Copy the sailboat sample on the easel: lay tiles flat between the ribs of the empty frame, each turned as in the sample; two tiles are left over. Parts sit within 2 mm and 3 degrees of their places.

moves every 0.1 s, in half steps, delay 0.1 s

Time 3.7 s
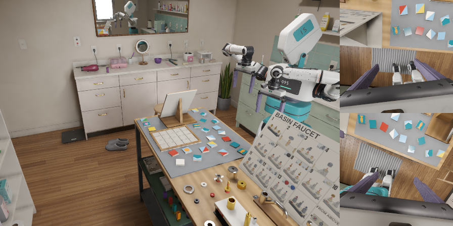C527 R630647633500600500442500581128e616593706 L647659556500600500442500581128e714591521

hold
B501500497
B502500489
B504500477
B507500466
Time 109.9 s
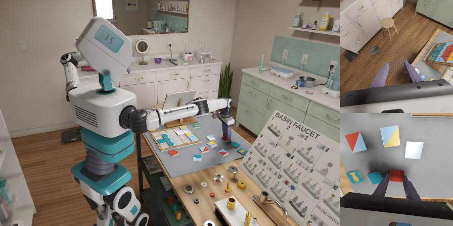C527 R597710572517598505473500596046e540627513 L422625659518587546593500464055e341596618

R494482501
R484464502
R461458504500498500500
R437466506
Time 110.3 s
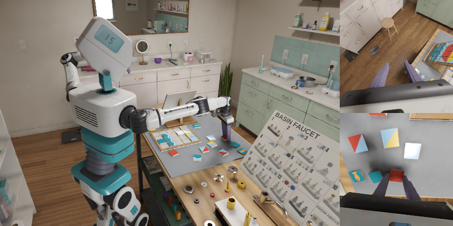C527 R595705573517598505473500596046e540621509 L422625659518587546593500464055e341596618

R413476510500496500500e508468457
R394484514500496502500
R384492515500496502500
R378498516500494502500
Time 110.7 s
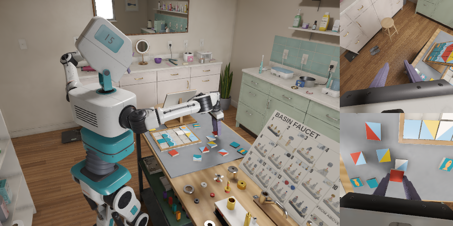C527 R574700575517598505470500596046e542614501 L422625659518587546593500464055e341595618

R376500516500494502500
R376500516500494502500
R374500516500494502500
R374500516e482476536
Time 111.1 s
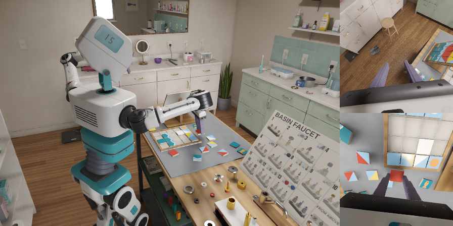C527 R547700578517598506466500594046e540610504 L422625659518587546593500464055e341595618

R380504515498496502500
R388510513498494502500
R402516513
R419520510500496502500
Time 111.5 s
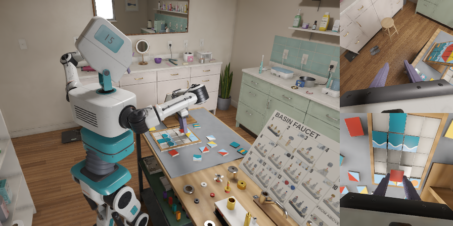C527 R521702582517598506463500593046e535607514 L422625659518587546593500464055e341595618

R443520507
R468516503
R484508502
hold
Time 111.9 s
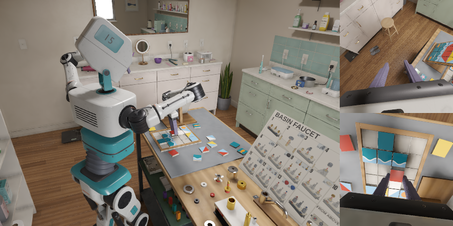C527 R510706583516598506462500592046e533608519 L422625659518587546593500464055e341595618

R500500500
hold
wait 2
R500506500
R500512498500498500500
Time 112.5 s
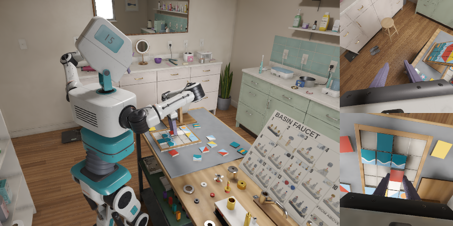C527 R510706583516599506462500592046e533608519 L422625659518587546593500464055e341595618

R500514498
R500512500
hold
hold
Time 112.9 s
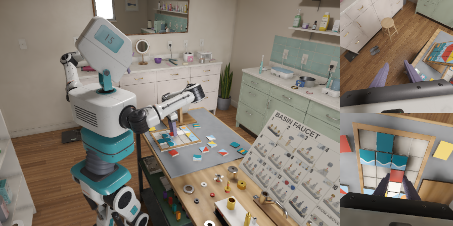C527 R510709583516599507461500592046e533610520 L422625659518587546593500464055e341595618

hold
R500502500500500500510
R500502500500500500509
hold
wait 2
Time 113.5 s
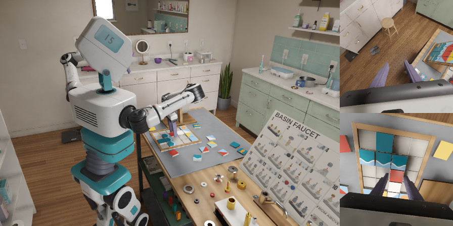C527 R510709583516598507461500592056e533610520 L422625659518587546593500464055e341595618

hold
R504492498500502500500
R508476497500506500500
R521468490500514502509
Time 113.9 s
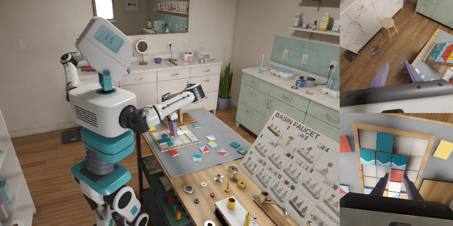C527 R511706582516598506463500593055e533609519 L422625659518587546593500464055e341595618

R540470480500528504500e511482465
R561476472499542506500
R578484463499554506500
R590492458499562508500
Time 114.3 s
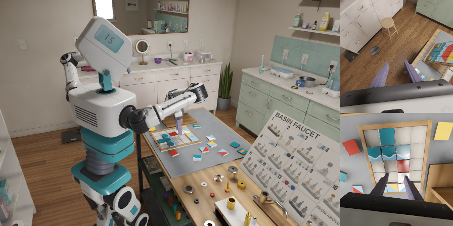C527 R523701576513599502492499600064e537607509 L422625659518587546593500464055e341595618

R597496455499566508500
R599500455501568508500
R599502455501568508500e519528448
R599502455501568506500e515528451
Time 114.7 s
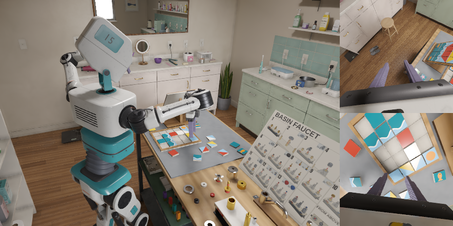C527 R548701565505600497549500587064e542611496 L422625659518587546593500464055e341595618

R597506457504566504500
R586510464504558504500
R573512469504548502500
R555514475504536500500
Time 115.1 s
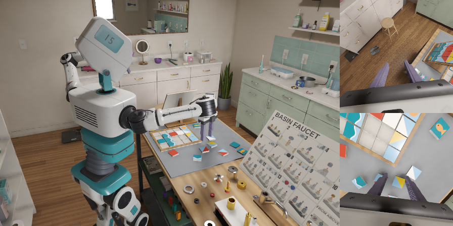C527 R564703558500600499579500562064e544616489 L422625659518587546593500464055e341596618

R536514483502524500500
R521510492502514500500
hold
hold
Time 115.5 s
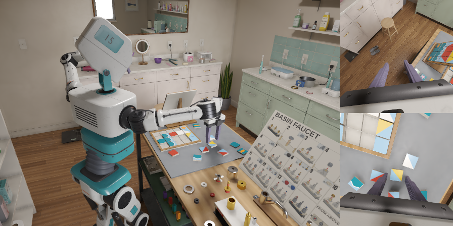C527 R570705556500600500586500551064e544618487 L422625659518587546593500464055e341596618

hold
hold
R500514502
R500526502
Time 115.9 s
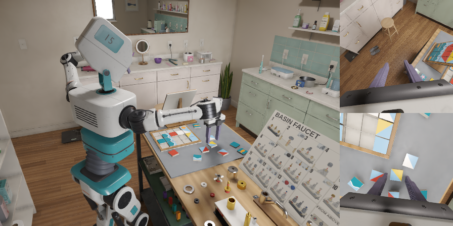C527 R570706556500600500586500552064e544618488 L422625659518587546593500464055e341596618

R500528500
R500522500
hold
hold
